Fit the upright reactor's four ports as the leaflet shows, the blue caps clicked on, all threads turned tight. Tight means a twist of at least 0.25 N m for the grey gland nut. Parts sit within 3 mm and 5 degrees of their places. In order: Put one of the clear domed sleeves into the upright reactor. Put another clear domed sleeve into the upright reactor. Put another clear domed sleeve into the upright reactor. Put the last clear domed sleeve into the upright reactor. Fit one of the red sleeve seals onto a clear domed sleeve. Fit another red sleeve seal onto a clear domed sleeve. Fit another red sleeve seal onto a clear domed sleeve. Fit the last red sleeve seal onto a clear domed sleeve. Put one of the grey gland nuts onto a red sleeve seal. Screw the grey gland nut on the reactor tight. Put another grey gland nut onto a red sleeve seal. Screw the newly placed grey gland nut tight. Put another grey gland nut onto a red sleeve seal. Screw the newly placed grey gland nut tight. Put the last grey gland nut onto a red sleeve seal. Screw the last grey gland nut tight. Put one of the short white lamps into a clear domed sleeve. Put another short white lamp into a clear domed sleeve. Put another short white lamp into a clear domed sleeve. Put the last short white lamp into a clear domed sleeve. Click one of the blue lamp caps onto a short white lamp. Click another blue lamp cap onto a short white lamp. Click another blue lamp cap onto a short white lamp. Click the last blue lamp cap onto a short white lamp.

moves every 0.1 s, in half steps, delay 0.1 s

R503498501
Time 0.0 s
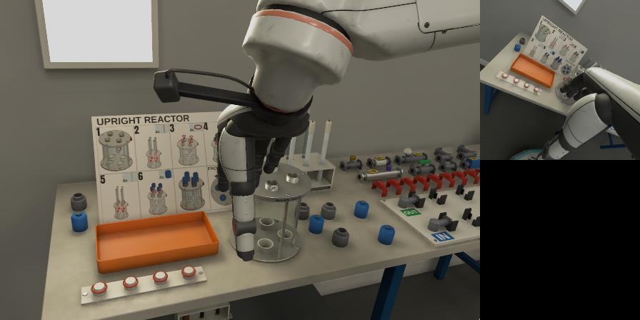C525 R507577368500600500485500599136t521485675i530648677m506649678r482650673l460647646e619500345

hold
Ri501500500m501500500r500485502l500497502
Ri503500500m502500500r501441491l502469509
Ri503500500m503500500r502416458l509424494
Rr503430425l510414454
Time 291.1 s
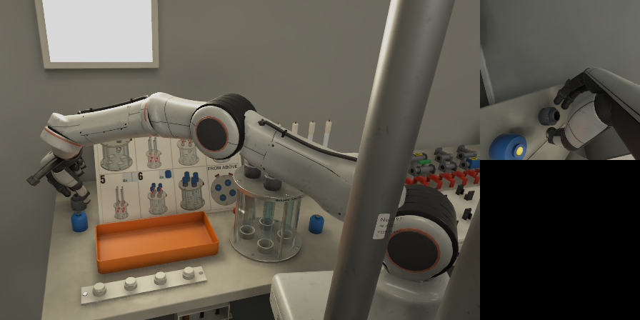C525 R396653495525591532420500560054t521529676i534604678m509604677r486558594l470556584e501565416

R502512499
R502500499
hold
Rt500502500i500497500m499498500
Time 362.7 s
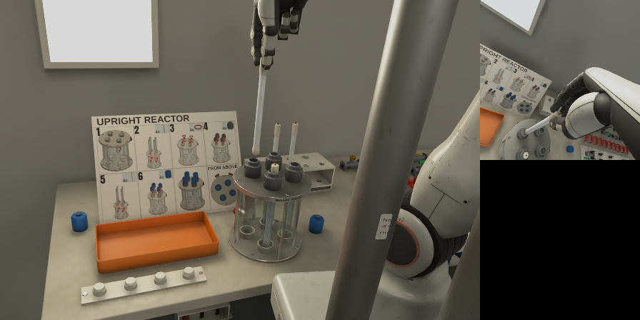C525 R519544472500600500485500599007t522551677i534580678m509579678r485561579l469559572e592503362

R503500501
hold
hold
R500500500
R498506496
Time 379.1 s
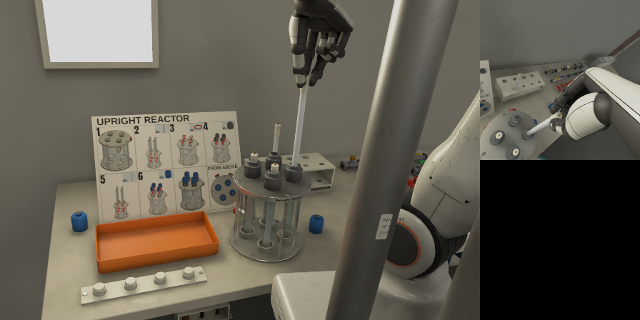C525 R542555470500600500560500580007t521549677i533577678m509579677r485561579l469559572e593503362

R504574494
R502582495
R503584496
R501590497
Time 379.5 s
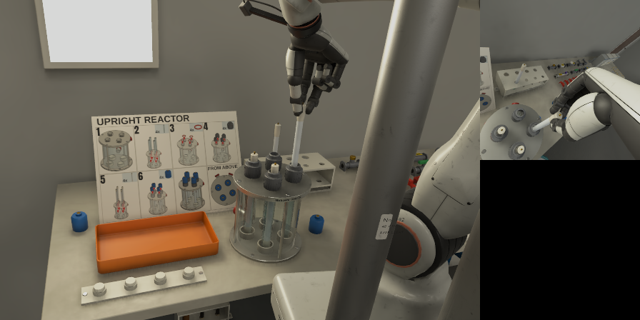C525 R543573469500600500560500580007t520549676i534576678m509579678r485561579l469559572e594504361

R501592497
R502588499
R502580499
R502560499
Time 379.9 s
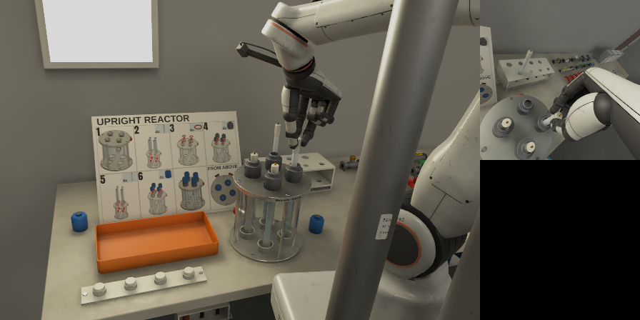C525 R543591469500600500560500580007t520549676i534576678m509579678r485561579l469559572e593503363

R502542499
R502530499t502512497
R500526500
R499516498
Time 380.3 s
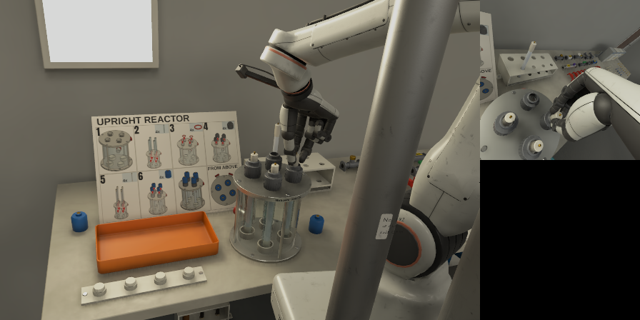C525 R543601469500600500560500580007t521550676i534576678m509579677r485561579l469559572e591502365

hold
hold
R499502498498498501500t501509498i498495498m500496499
R499500498t500503499i499498499m500499499
R499500498498498501500t500499500i500501500m500501500
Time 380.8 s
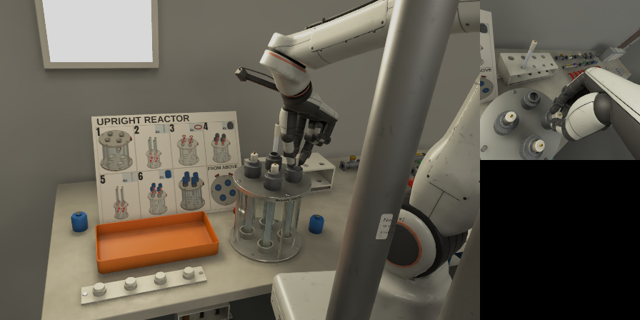C525 R543601469500600500559500581007t521550677i534577678m509579677r485561579l469559572e591502365

R500500500500496500500t500498500m500501500
Rt500498500i500501500m500502500
Rt500497500i500502500m500502500
Rt500496500i500507500m500506500r500499502l500499502
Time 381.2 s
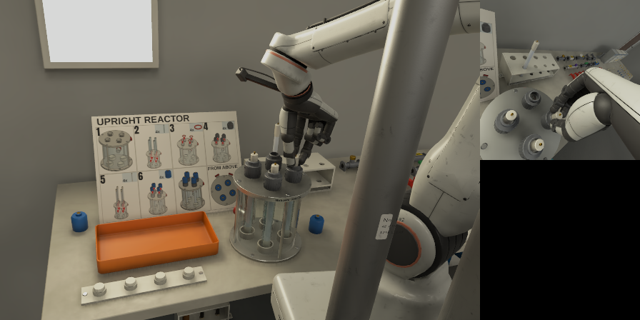C525 R543601469500600500558500582011t521548677i534579678m509581677r485561579l469559572e591502365

Rt500498500i500510500m500507501
R502500499m500507501r500497508l501497507
Rt501501500i499503500m500505501r500498506l501499504
R502498499t501499500i499501500m500506501r501496506l501498508
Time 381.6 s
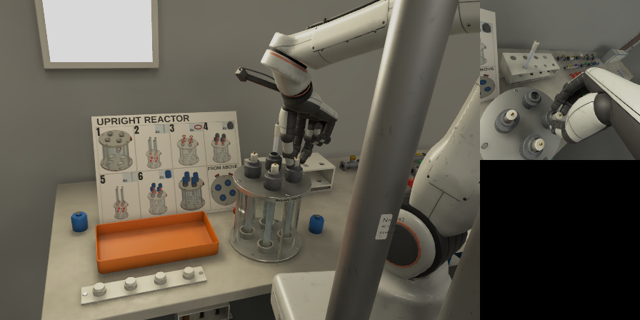C525 R543601468500600500558500582022t521545677i534589678m509588677r486558585l469557577e591502365

R500482504501498502500t501495500i500504500m500505500r501498505l501499506
R500464513501496502500m500503500
R501460538500494500500t500496500r500500503l501500502
R498466564499492498500r499501502l501500501
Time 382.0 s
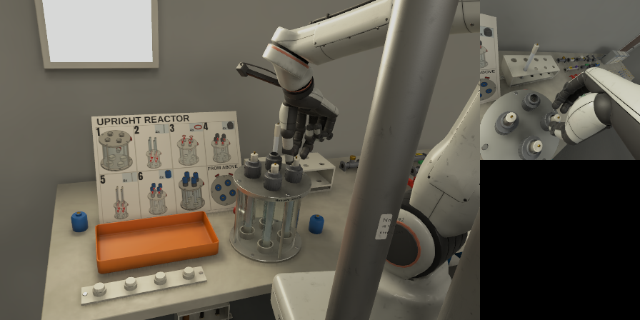C525 R543596471500600500556500583031t522541677i534592678m509593678r487556591l469556583e590502364

R495480585500492500500r499501502
R496488596500492500500r500501502l500500501
R495492598500492500500
R496492600503492501500
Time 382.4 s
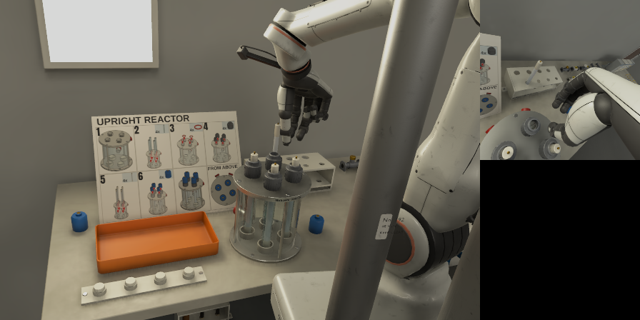C525 R541592490500600498550501586032t521540676i534593678m509593678r486557593l470556585e580500376

R495492603504490500500
R494492601504490500500
R496492600504492500500
R497492597503492501500
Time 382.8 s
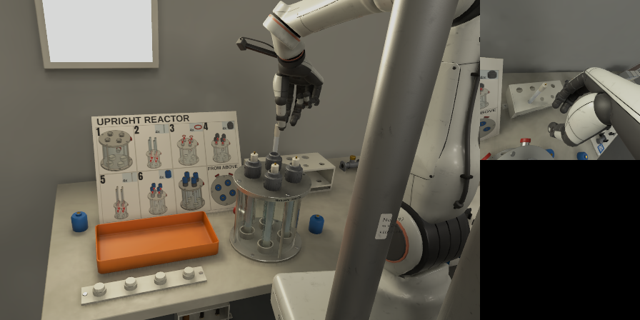C525 R540590509500600498545501589032t521540677i534593678m509593678r486557594l470556585e574501389

R496496591503492501500
R495502580505492502500
R498514555505494502500
R500524527503496501500
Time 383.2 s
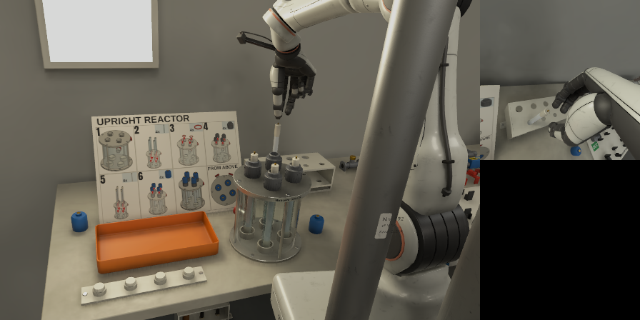C525 R539590530500600498539501592032t521540677i534593678m509593678r486557594l470556585e568504404

R499520507
R500506500504498500500
hold
R503498496
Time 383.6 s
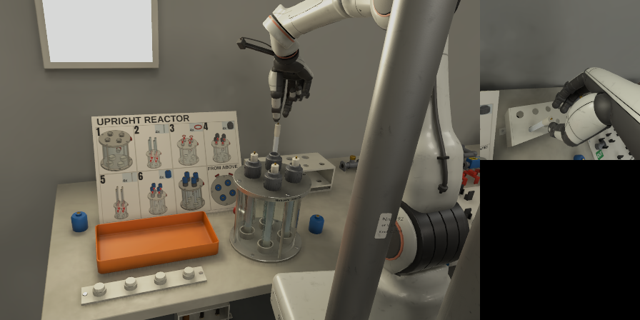C525 R538594534500600500537500593032t521540677i534593678m509593678r486557594l470556585e568505407

R501500497
R501508497
R501520497
R501530497
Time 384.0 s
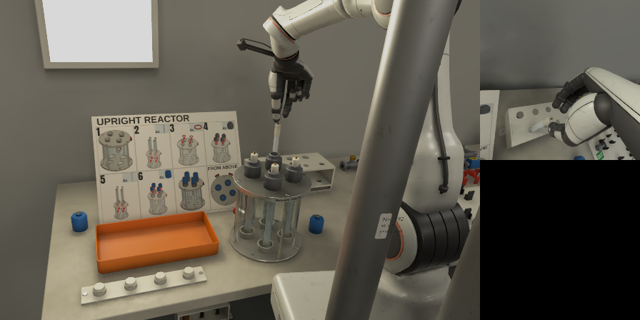C525 R538595534500600500537500593032t521540677i534593678m509593678r486557594l470556585e567505408

R502534495
R502532495
R501522497
R502512499
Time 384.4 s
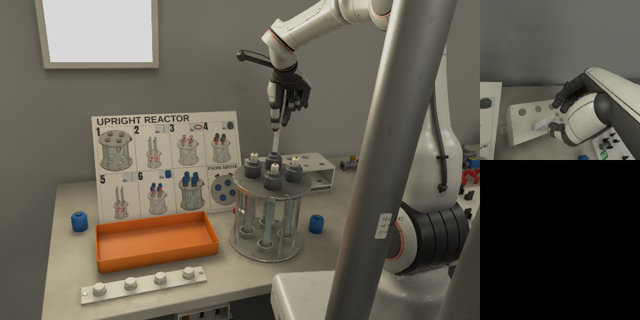C525 R538602533500600500537500593032t521540677i534593678m509593678r486557594l470556585e567506409

hold
hold
Rt500502500i500497500m500498500
Rt500505500i500495500m500495500
Ri500495500m500495500
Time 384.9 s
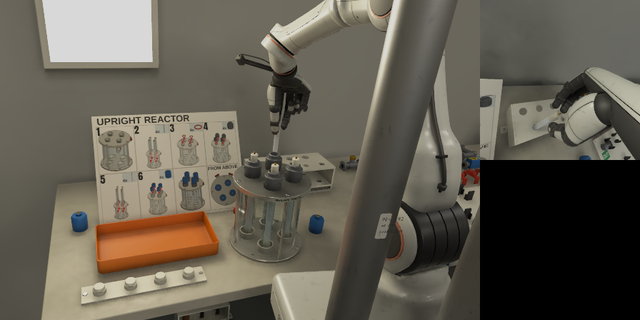C525 R538604533500600500537500593030t522541677i534591678m509592678r486557594l470556585e567506409

Rt500504500i500494500m500495500
R501498497t500504500i500494500m500495500
Rt500504500i500494500m500495500
Rt500504500i500494500m500495500
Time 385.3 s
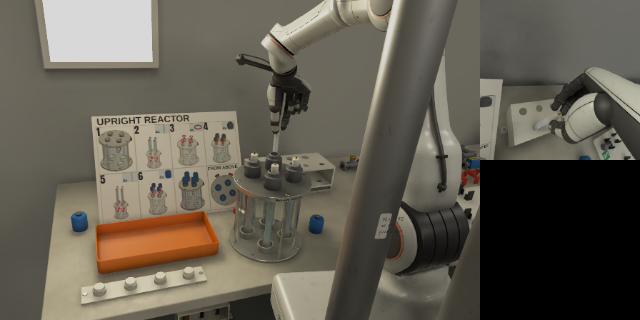C525 R538604533500600500537500593017t522547677i534584678m509586678r486557594l470556585e567506409

Rt500504500i500494500m500495500
Rt500504500i500494500m500495500
Rt500499500i499498500m500498500
Rt500505499i499497499m500498499r500500499l500500499
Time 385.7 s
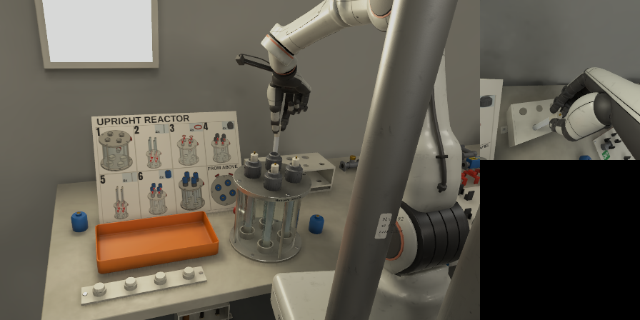C525 R538604533500600500537500593009t522549677i535578679m509581679r486557594l470556585e567506409

Rt501510497i498496498m500497498r500500496l501500496
Rt501514495i499494497m500495497
Rt501513496r500500496l501501496
Rt501513496i499493497m500493497r500500496l501501496
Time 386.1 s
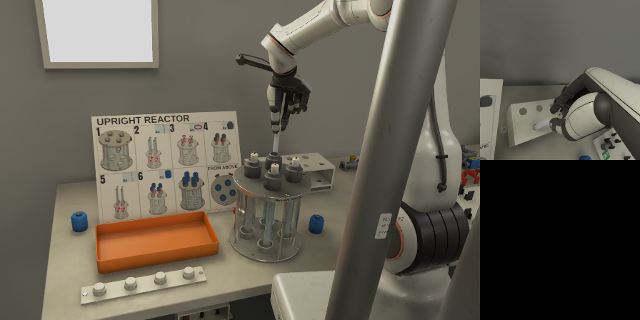C525 R538604533500600500537500593007t522550676i534578678m509581678r486557590l470556582e567506409

Ri498493498r500500496
Rr499501496l500501497
Rr499501496l500501497
hold
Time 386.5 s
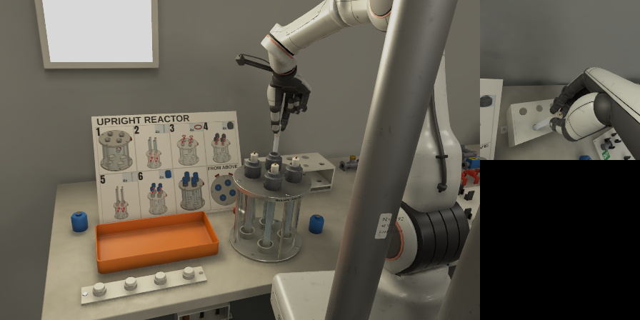C525 R538604533500600500537500593007t522551676i534577678m509580678r486557586l470557578e567506409

R503496496r500501496l500501497
hold
Rr500502498l500501497
hold
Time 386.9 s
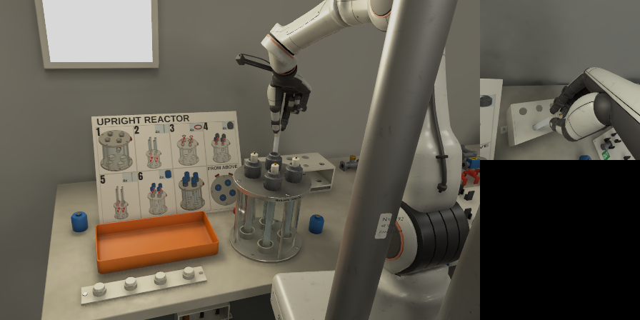C525 R538604533500600500537500593007t522551676i534577678m509580678r486558581l469559574e567506409

Rr499502499
R501496497
R501494497500494500500
R502492499500482500500
R504488498500468500500
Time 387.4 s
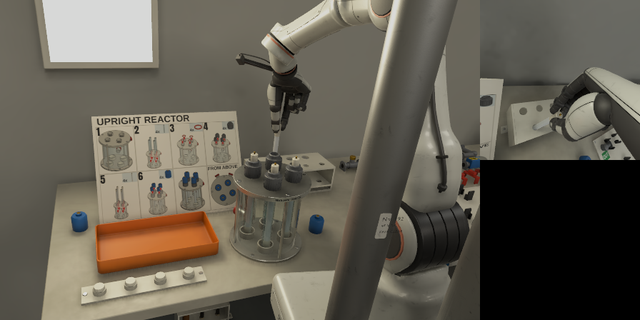C525 R538603533500600500535500594007t522550676i534577678m509580678r485560580l469559572e567506409

R503482496498456501500
R504462498499454503500
R504434498501460502500
R504410498501462502500
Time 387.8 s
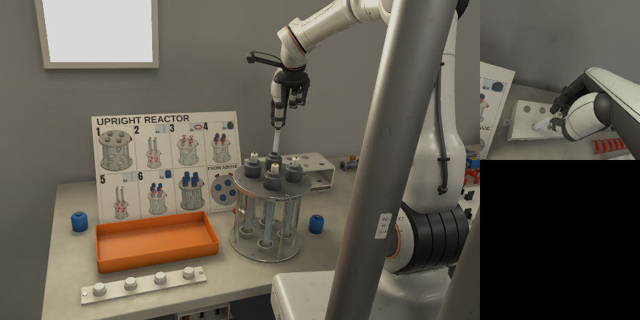C525 R538597533500600499502501600007t522550676i534577678m509580678r485560580l469559572e571504404

R504400498501462502500
R503398496501468502500
R501402488499480503500
R499414471498492501500
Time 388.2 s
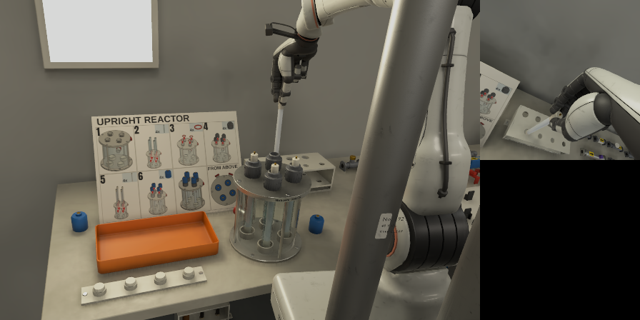C525 R539579533500600501479500598007t522551676i534577678m509580678r485560580l469559572e573503401

R495432445
R490438422500498500500
R492442412
R490442409
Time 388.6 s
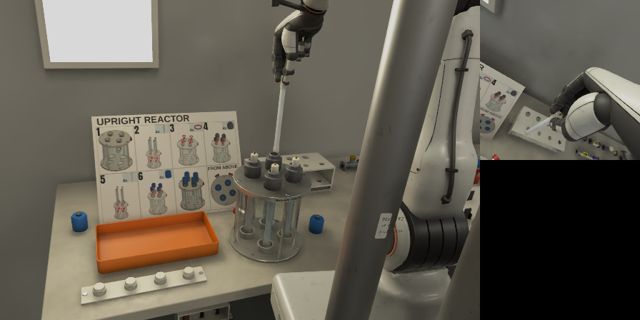C525 R537563522500600501474499597007t522551676i534577678m509580678r485560580l469559572e576501391

R490444409
R490442409
R491442411496498500500
R491446415
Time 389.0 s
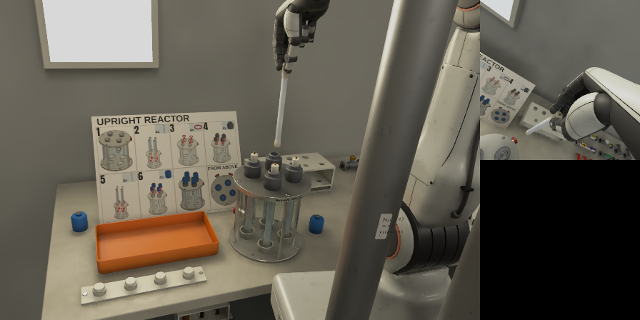C525 R535551503500600502474499597007t522551676i534577678m509580678r485560580l469559572e580500374

R493456423
R494474438
R496502464
R498518483497498499500
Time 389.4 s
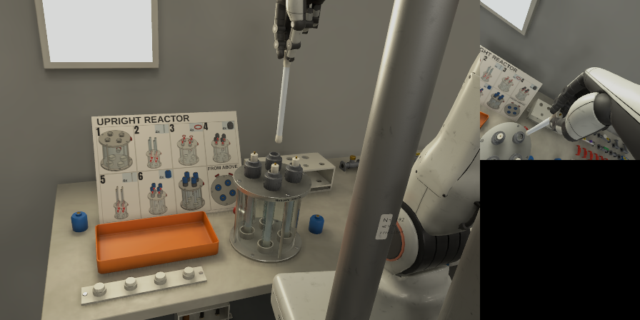C525 R533541485500600501473499596007t522551676i534577678m509580678r485560580l469559572e586502361

R499514494
R502502499498500501500
Ri499494498m499493497r500501499
hold
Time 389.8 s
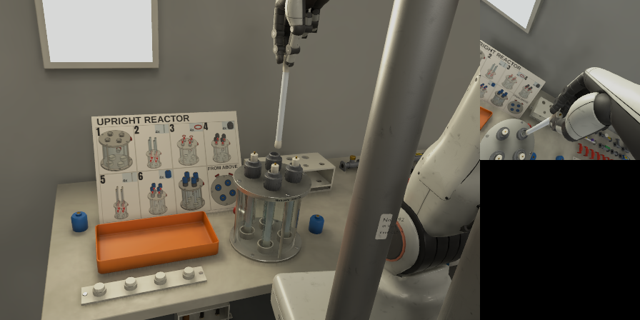C525 R533544484500600500473500596007t522551676i534577678m509580678r485560580l469559572e586503361

hold
hold
R500500500
hold
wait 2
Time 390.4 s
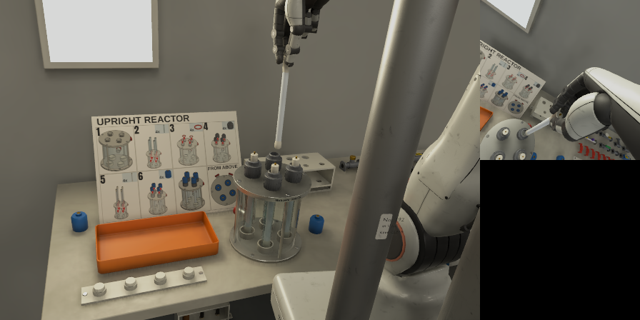C525 R533544484500600500473500596007t522551676i534577678m509580678r486561579l469559572e586503361

R496508497
R492514497
R492510497
hold
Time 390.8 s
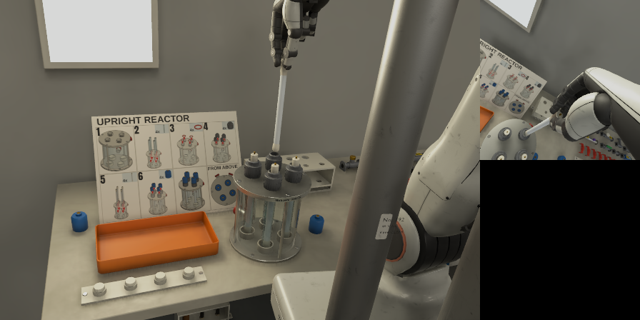C525 R531546483500600500473500596007t522551676i534577678m509580678r486561579l469559572e586503361

R502500499
hold
hold
R502506499
R500512500
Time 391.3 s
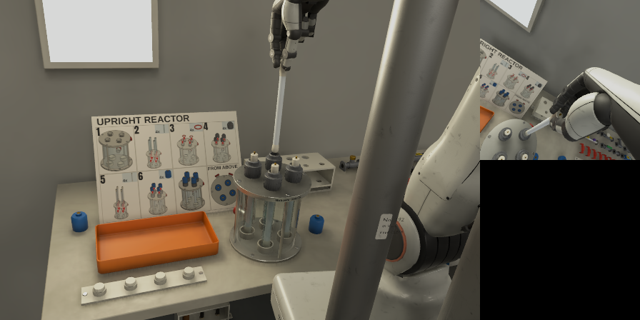C525 R531546483500600500473500596007t522551676i534577678m509580678r486561579l469559572e587503361

R500518500
R502520499
R502514499
hold
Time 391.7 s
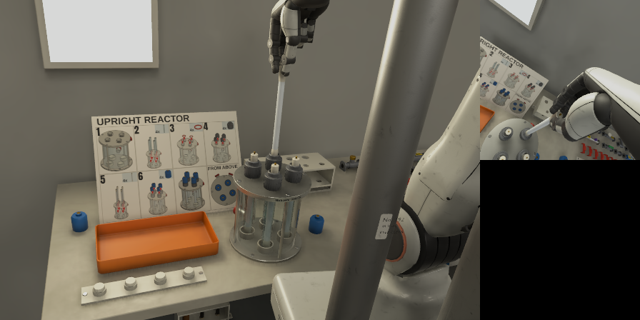C525 R531550483500600500473500596007t522551676i534577678m509580678r486561579l469559572e587503360

hold
R502520499
R504544498
R502564495
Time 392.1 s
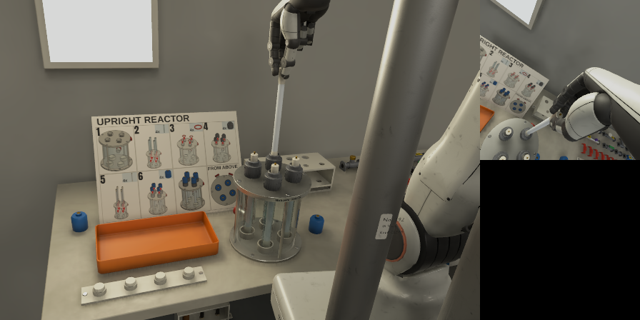C525 R531554483500600500473500596007t522551676i534577678m509580678r486561579l469559572e587503360

R503574492
R503580492
R503582492
R502588495
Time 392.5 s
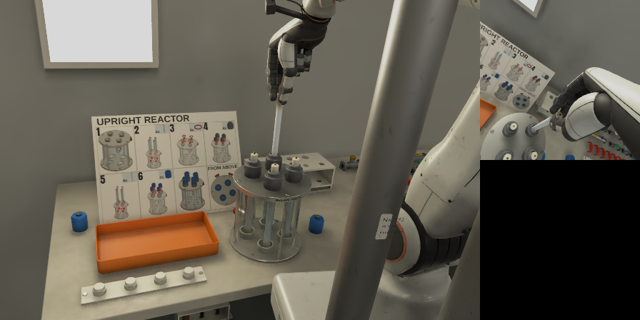C525 R531568482500600499473501596007t522551676i534577678m509580678r486561579l469559572e588503358

R501592497
R502588499
R502580499
R502562499
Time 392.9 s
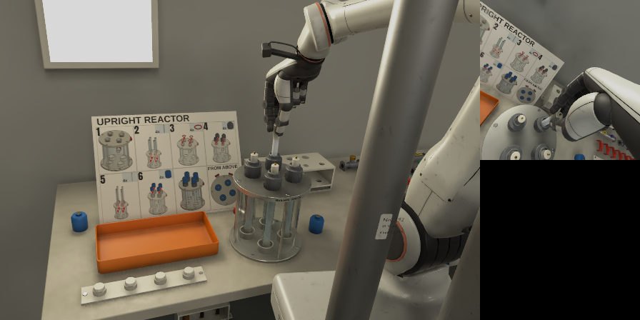C525 R531590482500600499473501596007t522551676i534577678m509580678r486561579l469559572e587503360

R502542499
R502530499
R501528497
R501518497
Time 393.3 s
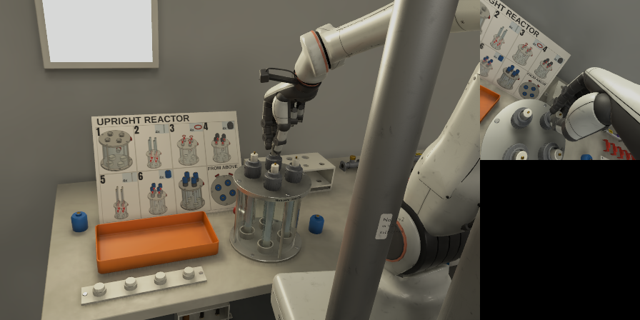C525 R532599482500600500473500596006t522551676i534577678m509580678r486561579l469559572e586502362

hold
hold
R501502497500498500500t500506499i499497499m500497499
R501500497t500499500i500499500m500499500
